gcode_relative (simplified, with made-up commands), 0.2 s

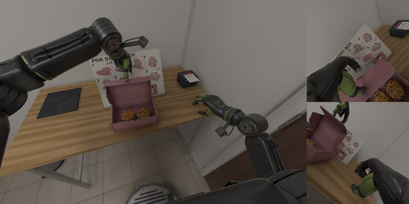R 412 -315 986, 52 13 -84, 82 22 53, 35, tips 15 22 124, 24 72 125, 7 71 125, -10 40 67, -21 39 60. L 580 2 1119, -1 0 -100, -99 16 1, 58, tips 15 -10 125, 24 -83 125, 6 -83 125, -10 -40 66, -22 -40 59. Base. Head -12 47. Camera 101 -19 1422, 67 -14 -73, -21 -98 0

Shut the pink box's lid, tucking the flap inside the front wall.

T1 G91 G1 X0.0 Y0.0 Z0.0 A0.0 B0.0 C0.0 S34.6
T2 G91 G1 X-14.9 Y0.6 Z-15.9 A0.0 B0.0 C0.0 S58.0
